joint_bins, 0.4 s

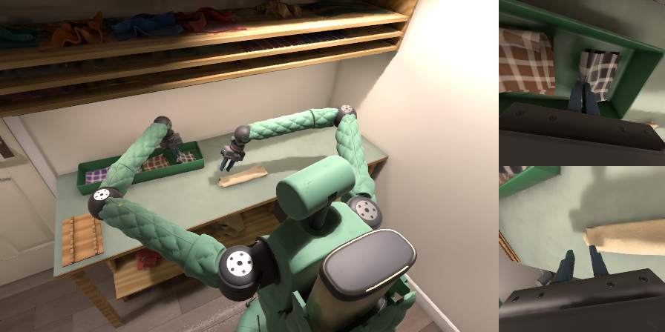R joints 104 36 -101 116 105 -55 -104, 669 42 100, 1 47 -88, -1 -88 -47, 29. L joints 93 41 -90 82 101 -84 -144, 910 224 69, -2 -21 -98, -9 -97 21, 4. Torso joints 456. Base. Camera -263 420 1045, 64 -36 -68, -45 -89 4

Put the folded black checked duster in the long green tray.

128 128 128 128 128 128 128 67 122 131 128 127 125 132 123 14 128 128 128 128
